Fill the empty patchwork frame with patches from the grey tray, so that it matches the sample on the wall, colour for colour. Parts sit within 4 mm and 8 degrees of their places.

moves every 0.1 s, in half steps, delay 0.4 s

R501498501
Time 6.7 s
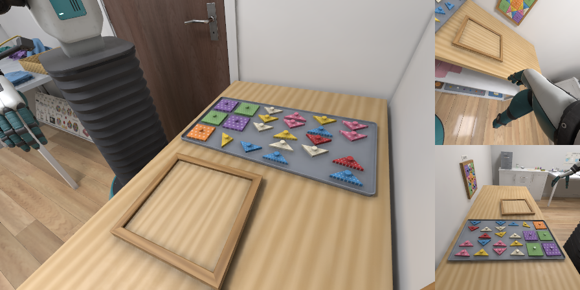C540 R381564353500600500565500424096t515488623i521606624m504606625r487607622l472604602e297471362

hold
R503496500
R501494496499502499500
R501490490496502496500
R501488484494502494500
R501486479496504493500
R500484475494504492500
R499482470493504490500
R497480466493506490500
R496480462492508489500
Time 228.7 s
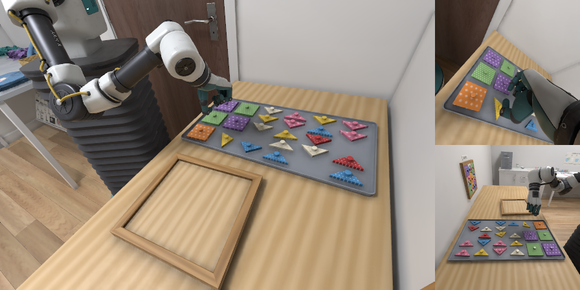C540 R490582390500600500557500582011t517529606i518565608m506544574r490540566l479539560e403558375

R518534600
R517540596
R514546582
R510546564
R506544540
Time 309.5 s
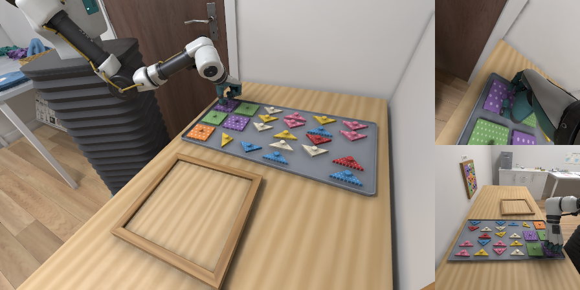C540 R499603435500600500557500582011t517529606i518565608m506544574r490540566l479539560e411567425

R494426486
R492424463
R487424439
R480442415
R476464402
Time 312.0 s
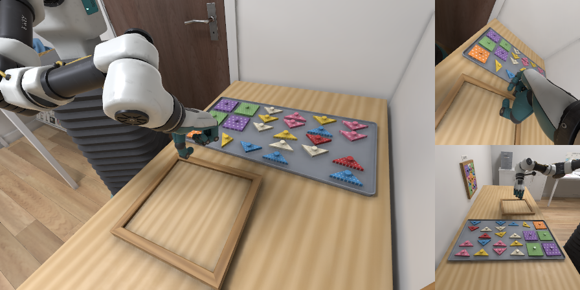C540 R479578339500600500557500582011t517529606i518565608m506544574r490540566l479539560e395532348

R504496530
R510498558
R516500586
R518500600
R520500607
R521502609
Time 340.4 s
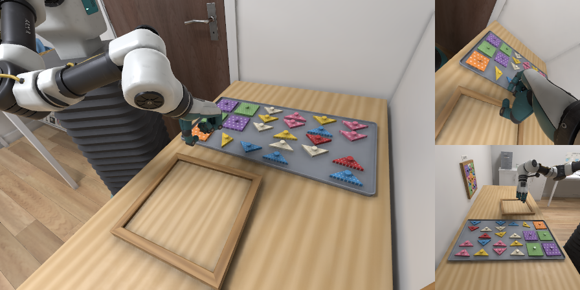C540 R482579354500600500557500582011t517529606i518565608m506544574r490540566l479539560e394537351

R523512619
R523516619
R523518619
R523524616
R523526616
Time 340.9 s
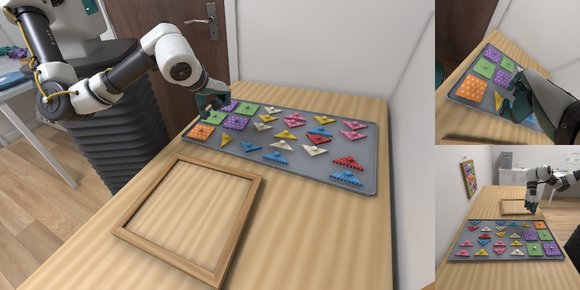C540 R489582384500600500557500582011t517529606i518565608m506544574r490540566l479539560e401554370

R521534612
R520540607
R517546593
R514550576
R507548549
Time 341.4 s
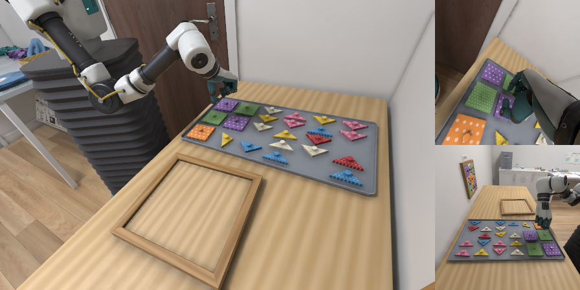C540 R495588413500600500557500582011t517529606i518565608m506544574r490540566l479539560e410566402

R501540527
R499522510
hold
hold
hold
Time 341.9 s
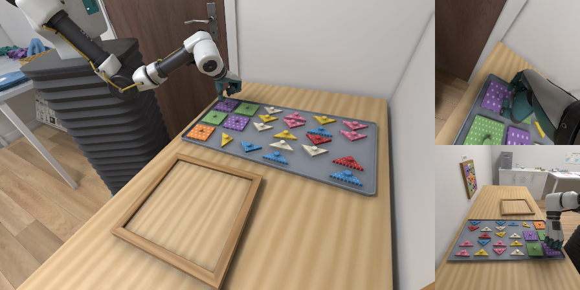C540 R499600434500600500557500582011t517529606i518565608m506544574r490540566l479539560e412567425

R499494501
R499488501
R499466501
R499444501
R499428496
R494426486
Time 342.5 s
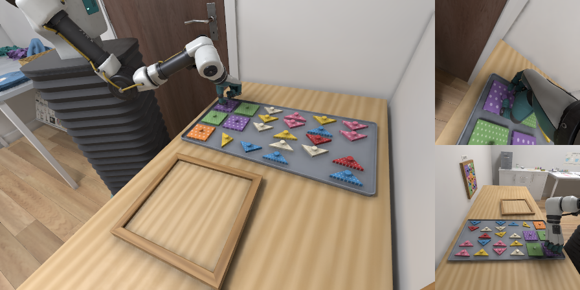C540 R499603435500600500557500582011t517529606i518565608m506544574r490540566l479539560e411567426

R492422463
R486426441
R482442417
R476466402
R476484394
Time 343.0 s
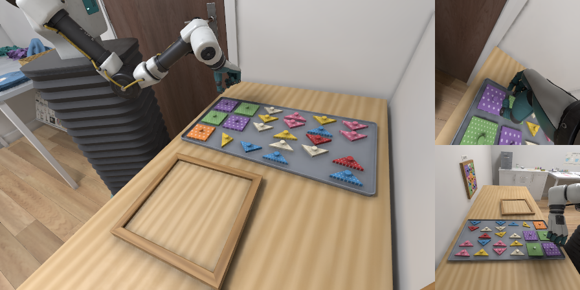C540 R499588433500600500557500582011t517529606i518565608m506544574r490540566l479539560e414566425

R476492394
R476496394
R476496394
R476498394
R476498394
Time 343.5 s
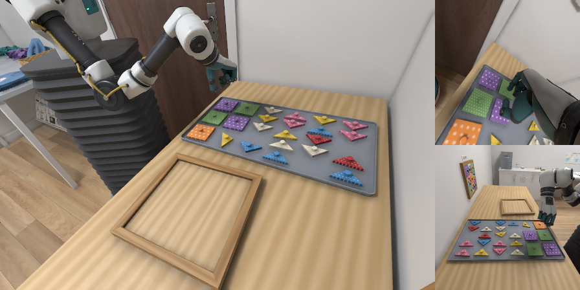C540 R494579410500600500557500582011t517529606i518565608m506544574r490540566l479539560e413565401

R475498393
R475496393
R475496393
R476496394
R477496393
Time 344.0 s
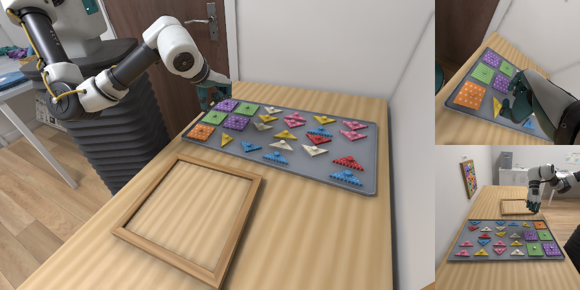C540 R488579383500600500557500582011t517529606i518565608m506544574r490540566l479539560e402554370

R477496395
R477496404
R480496418
R484496439
R490498459
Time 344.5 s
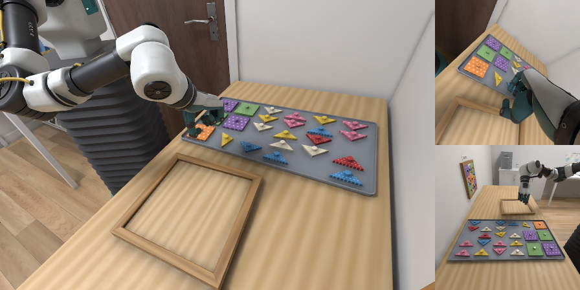C540 R483579355500600500557500582011t517529606i518565608m506544574r490540566l479539560e394539353

R493496479
hold
hold
hold
R506498534
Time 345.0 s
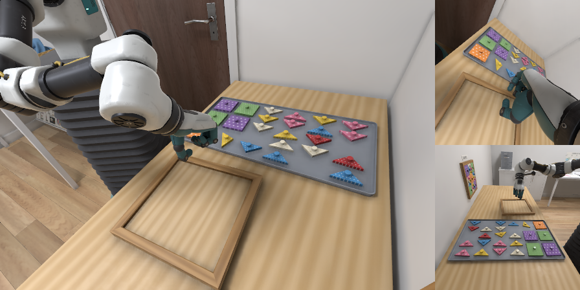C540 R479579338500600500557500582011t517529606i518565608m506544574r490540566l479539560e395532348

R513498566
R518500598
R520500610
R523502622
R523502619
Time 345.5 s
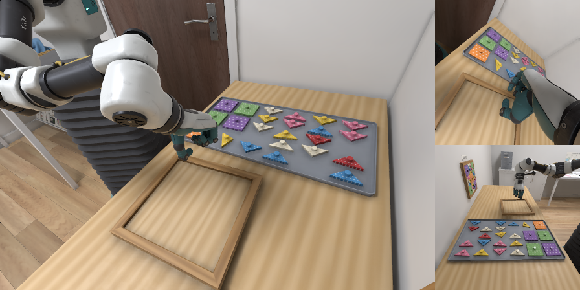C540 R480579341500600500557500582011t517529606i518565608m506544574r490540566l479539560e395532348

R524506620
R524508620
R524510617
R523512616
R523516616
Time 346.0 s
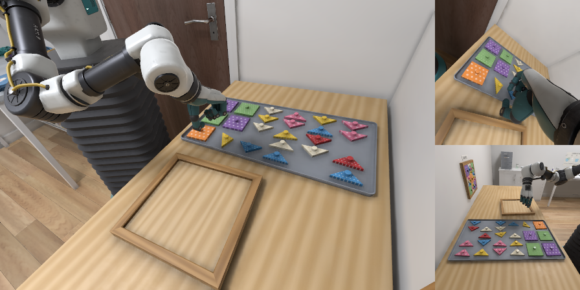C540 R485580369500600500557500582011t517529606i518565608m506544574r490540566l479539560e396543357

R521520617
R523524616
R523528616
R521534612
R518540609
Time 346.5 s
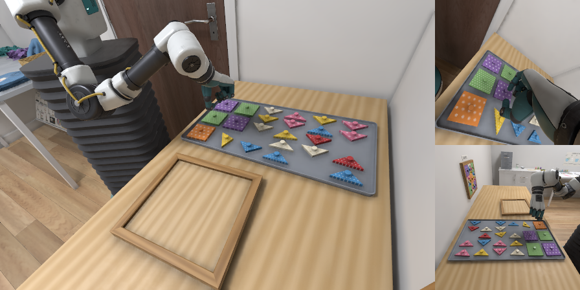C540 R492584398500600500557500582011t517529606i518565608m506544574r490540566l479539560e405561382

R517546596
R514550576
R508548551
R504540527
R499522510
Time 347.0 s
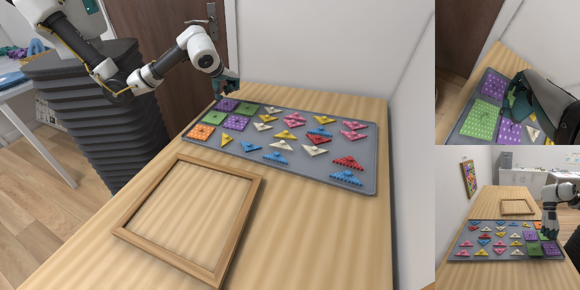C540 R497593426500600500557500582011t517529606i518565608m506544574r490540566l479539560e412567414

R497506503
hold
hold
R500494503
R499488501
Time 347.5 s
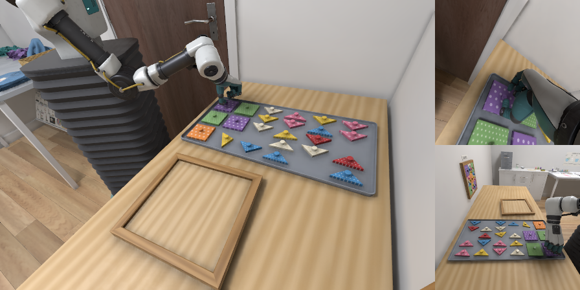C540 R499603435500600500557500582011t517529606i518565608m506544574r490540566l479539560e411567426

R499466501
R497444500
R499428496
R494426486
R492424463
R486426441
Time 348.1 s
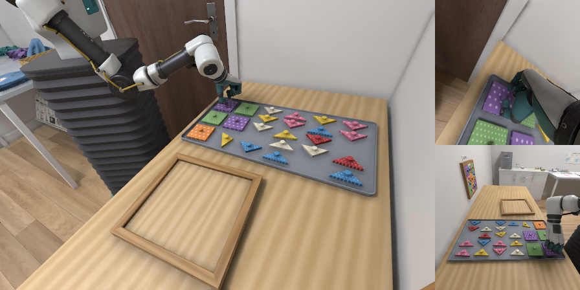C540 R499601435500600500557500582011t517529606i518565608m506544574r490540566l479539560e412567426

R482442417
R477464404
R476484394
R476492394
R475496393
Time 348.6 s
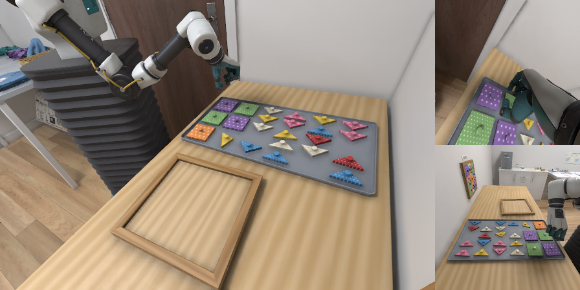C540 R498583428500600500557500582011t517529606i518565608m506544574r490540566l479539560e415566419

R476496394
R475498393
R475498393
R476498391
R476496391
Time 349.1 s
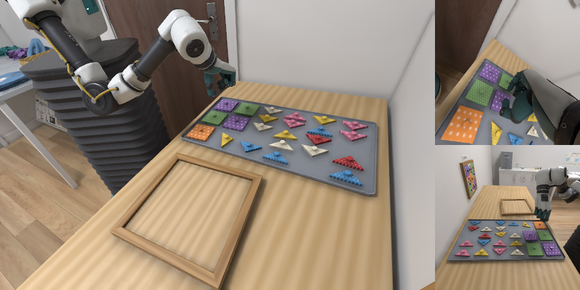C540 R493578402500600500557500582011t517529606i518565608m506544574r490540566l479539560e409562388

R476496394
R476496397
R476496394
R476496397
R479496405
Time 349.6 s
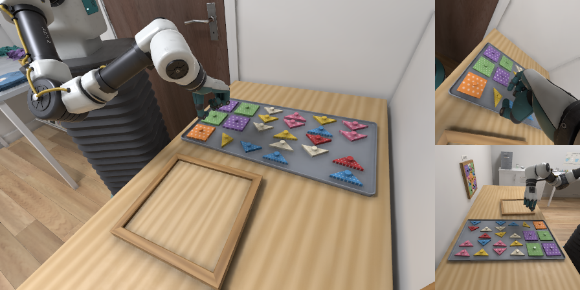C540 R487579374500600500557500582011t517529606i518565608m506544574r490540566l479539560e398548361

R482496419
R484496439
R489498458
R493496479
R496496493
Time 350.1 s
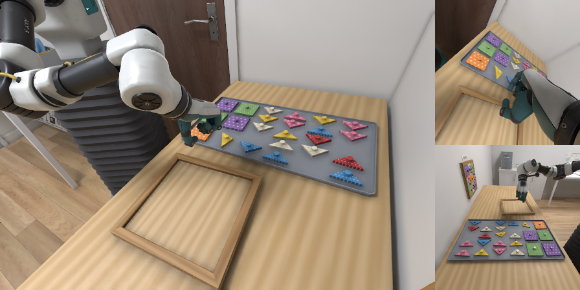C540 R481579348500600500557500582011t517529606i518565608m506544574r490540566l479539560e394534349

hold
hold
hold
R506498534
R514498568
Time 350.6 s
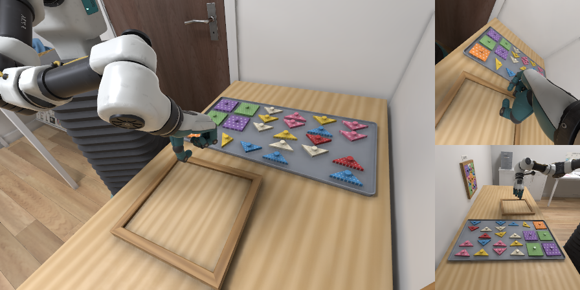C540 R479578338500600500557500582011t517529606i518565608m506544574r490540566l479539560e395531348

R518498598
R520498610
R523502619
R524504617
R525506619
R524508620
